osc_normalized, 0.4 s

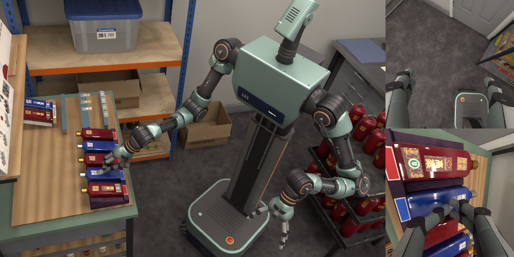R 624 -361 104, 56 -33 -76, 66 -39 65, 0, tips 0 -7 145, 12 6 146, -12 7 146. L 422 310 212, 43 0 -90, 0 -100 0, 126, tips 0 75 145, 12 -74 147, -12 -74 147. Base. Camera 1157 427 1331, -58 -41 -71, -67 73 13

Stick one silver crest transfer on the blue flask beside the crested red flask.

[-0.004, 0.002, -0.055, 0.210, 0.354, 0.001, 1.00, 0.000, 0.000, 0.000, 0.000, 0.000, 0.000, 0.000, 0.000, 0.000, 0.000, -0.002, 0.000, 0.000, 0.000, 0.000, -1.00, 0.000, 0.000, 0.000, 0.000, 0.000, 0.000, 0.000, 0.000, 0.000, 0.000, 0.000, 0.000]
